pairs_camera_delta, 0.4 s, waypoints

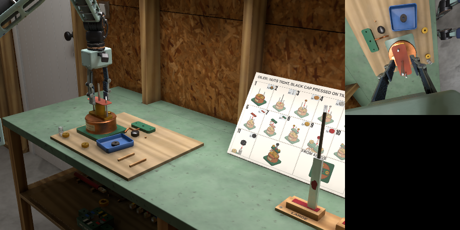R -275 -68 1557, 0 93 36, -70 26 -67, 52. Base. Camera 650, 0 -93 -36

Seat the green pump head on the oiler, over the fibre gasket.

position x=+0 y=-26 z=-10 rotation rx=-0.1 ry=+0.4 rz=+0.1 | base forward=+0 left=+0 turn_left=+0.0
